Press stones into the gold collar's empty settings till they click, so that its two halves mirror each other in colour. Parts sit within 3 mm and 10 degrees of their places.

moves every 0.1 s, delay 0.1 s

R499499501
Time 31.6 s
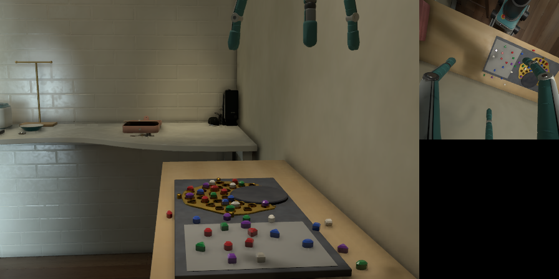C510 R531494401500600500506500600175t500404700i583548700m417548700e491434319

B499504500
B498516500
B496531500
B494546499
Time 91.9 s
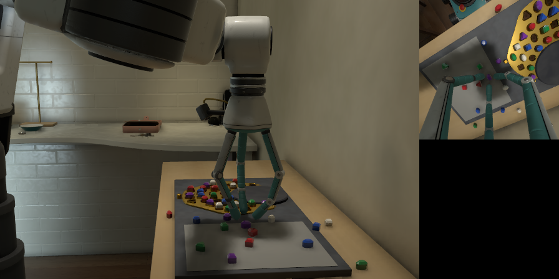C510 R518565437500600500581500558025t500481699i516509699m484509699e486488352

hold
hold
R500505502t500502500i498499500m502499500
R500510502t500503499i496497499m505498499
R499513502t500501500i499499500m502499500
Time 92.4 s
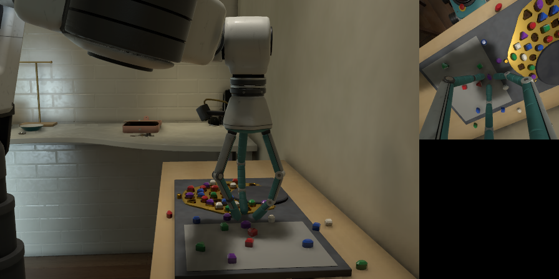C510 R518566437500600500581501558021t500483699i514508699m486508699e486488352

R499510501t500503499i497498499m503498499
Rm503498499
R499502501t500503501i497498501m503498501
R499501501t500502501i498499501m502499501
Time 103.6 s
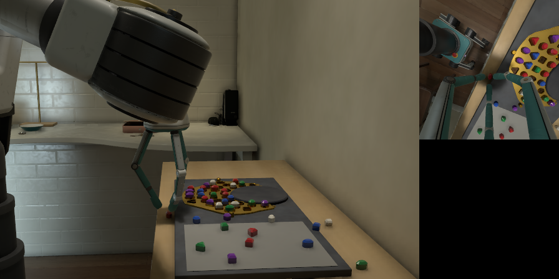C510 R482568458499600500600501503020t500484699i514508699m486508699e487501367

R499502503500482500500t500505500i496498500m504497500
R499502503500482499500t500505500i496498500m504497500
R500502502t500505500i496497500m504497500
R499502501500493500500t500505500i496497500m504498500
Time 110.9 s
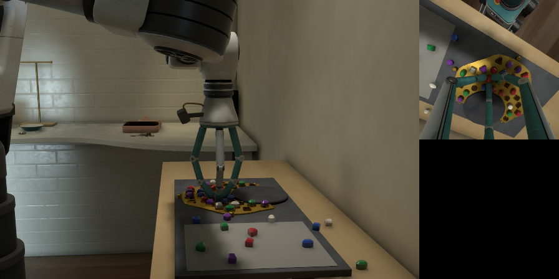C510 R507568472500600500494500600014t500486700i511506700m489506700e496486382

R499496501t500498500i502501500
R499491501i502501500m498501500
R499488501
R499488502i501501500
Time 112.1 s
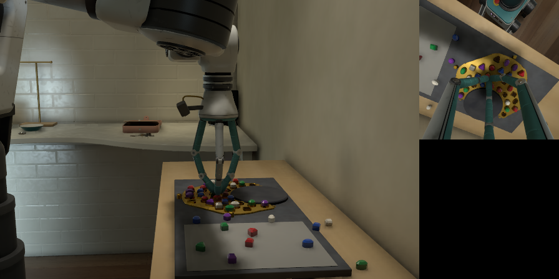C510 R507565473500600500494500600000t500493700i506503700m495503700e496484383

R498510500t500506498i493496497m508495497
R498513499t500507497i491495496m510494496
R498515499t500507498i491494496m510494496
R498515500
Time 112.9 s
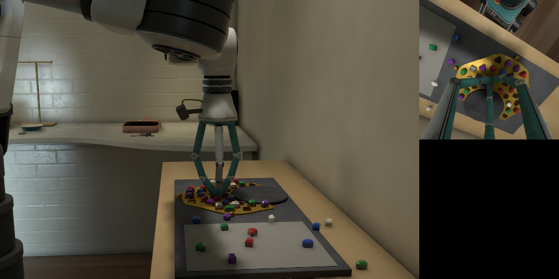C510 R507566473501600500494500600000t500497697i505504700m496504700e496485383

R498490500
R498485492t500500501i496497497m505496497
R499482480500501500500t500492500i505502499m495502499
R500485463500502500500t500487500i510506500m489506499e495488462
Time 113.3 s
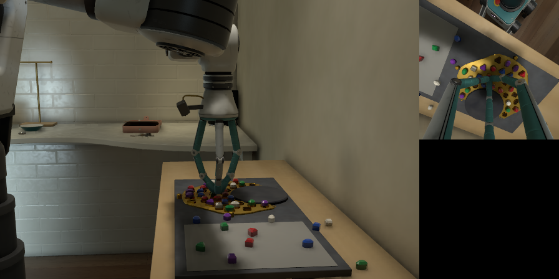C510 R507564472500600500494500600000t500494699i506503699m495503700e496484382

R502490449500503500500t500488500i510506500m489506500
R503495440500503500500i507504501
R502499438500503500500
R502503441499503500500i501500500
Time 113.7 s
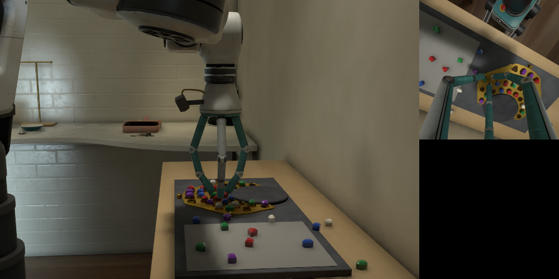C510 R508561455500600500497500600025t500481699i516509700m484509699e493481367

R502507446499503500500
R502509458
R501509471
R500506485
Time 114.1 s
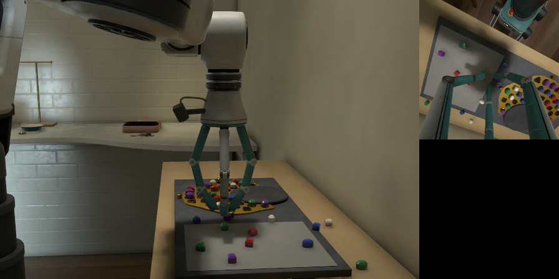C510 R509563437500600500500500600025t500481699i516509699m484509699e486481350

hold
R500500500500501500500
hold
hold
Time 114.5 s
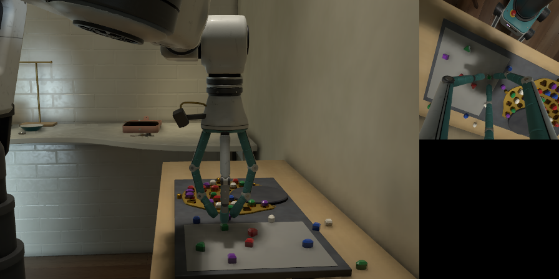C510 R509564434500600500501500600025t500481699i516509699m484509699e484482347

hold
R499505501i499500500m501499500
R499511501t500503500i496498499m504497499
R499513501t500501500i498499500m502499500e499504501
R499510501t500502499i497498499m503498499
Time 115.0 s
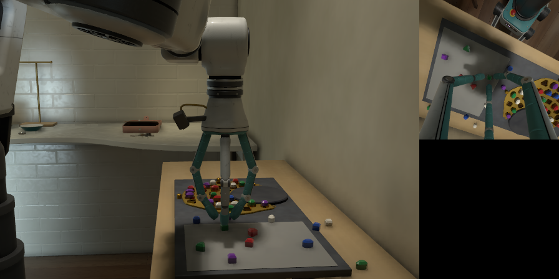C510 R509567434500600500501500600020t500483699i514508699m486508699e484483347

R499506501t500502499i497498499m504498499
Rt500503501i497498501m503498501
Ri498499501m502499501
Rt500503501i497499501m498501501
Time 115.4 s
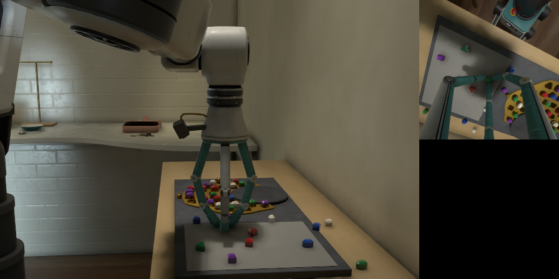C510 R509569434500600500501500600015t500485699i512507699m489506699e484483347

Rt500505500i495498500
Rt500502500i499500500
Rt500503498i496496498m506497498
hold
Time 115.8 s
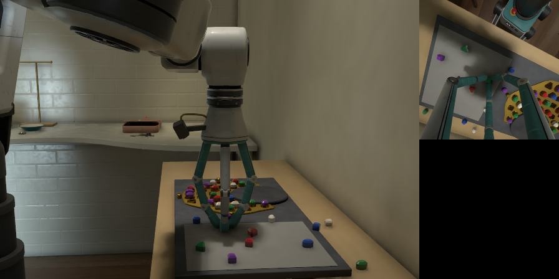C510 R509569434500600500501500600013t500488700i510507700m487507700e484484347

R499498501t500504499i495495498m507497499
R499494501i495496498m505498499
R499489501i495497498
R500484501
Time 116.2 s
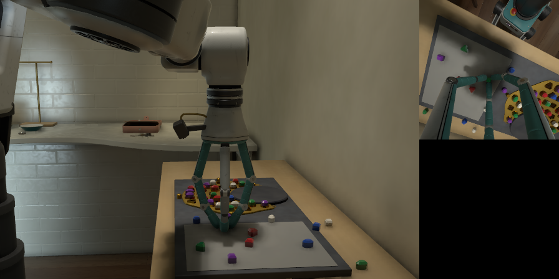C510 R509568434500600500501500600011t500488700i510506700m490506700e484483347

R499482506499501500500
R498483515499502500500
R496485530500503500500
R495487546500505500500
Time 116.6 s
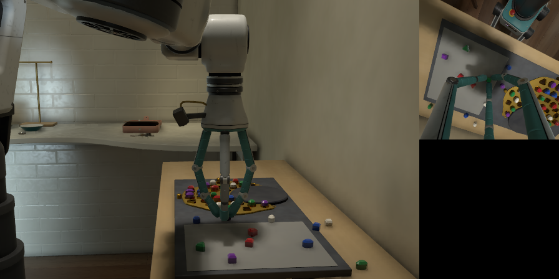C510 R509563437500600500502500600011t500488700i510506700m490506700e487481350

R494490558500506500500
R493493565500507500500
R492497566500507500500e519503558
R492500565500507500500
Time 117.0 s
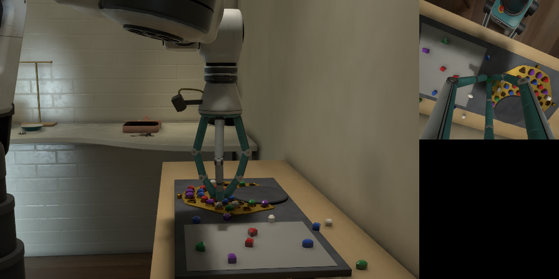C510 R507560456500600499510501600011t500488700i510506700m490506700e494482368

R493504563500506500500
R493507560501506500500i496496498
R494509551501505500500
R495510538501504499500
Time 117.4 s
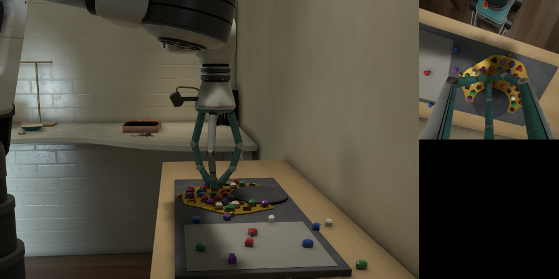C510 R505562476499600499517501599011t500488700i510506700m490506700e497484388

R497509524
hold
hold
R499500501
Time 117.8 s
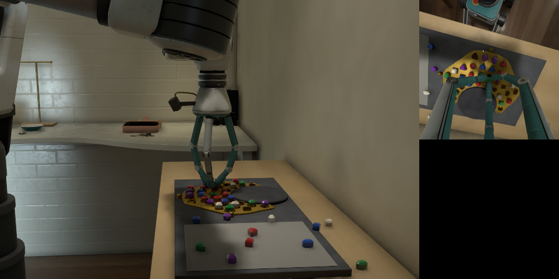C510 R504564484500600500520500598011t500488700i511506700m490506700e497486393

hold
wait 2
R500503501t500505498i493495497m504497498
R500507501
R500510501
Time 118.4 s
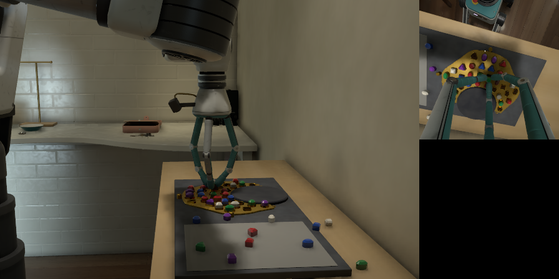C510 R504565484500600500519500598011t500488699i510505699m490506700e497486393

R500509501t500504499i495496498m504498499
R499506501t500501500i498499500m501499500
R499504501t500499500i501500500m499500500
Rt500499500i501501500m498501500
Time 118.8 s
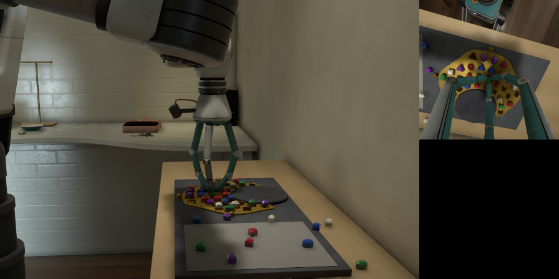C510 R504568485500600500519500598012t500487700i511506700m490506699e496488393

Rt500498499i501501499m497501500
R500500501t500497500i502501500m496501501
R500497501t500496500i502501500m495501501
R500493501t500496501m494502501
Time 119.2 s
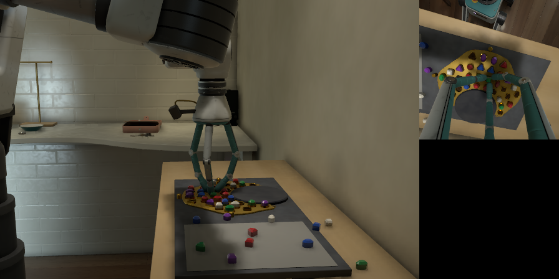C510 R504568485500600500519500598014t500486699i512506699m490507699e496488393

R499489501
R500488502m495501501
R500489503t500502500i497499500m501499500
R500494504t500505500i495498500m504498500
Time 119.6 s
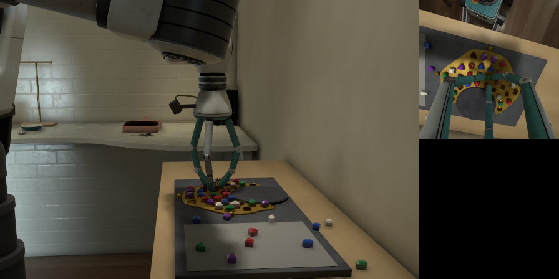C510 R504565485500600500519500598021t500483700i513507700m484509700e496487394

R500498504t500505500m505498500
Rt500505500i496498500m505498500
R500502502t500505500i496498500m505497500
R499502502t500505500i496498500m505497500
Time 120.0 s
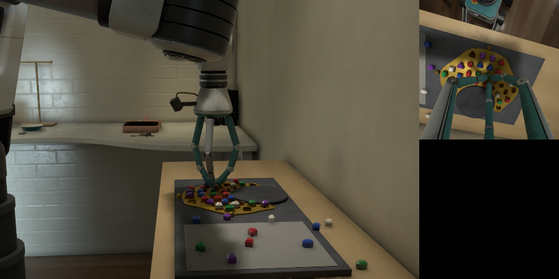C510 R505564486500600500519500598009t500489699i508505700m490506700e497486394

R499504501t500505500i496497500m504497500
R499506501t500505500i496498500m505497500
R498510500t500502499i497498499m503499499
R498513499t500506497i491495496m509495496
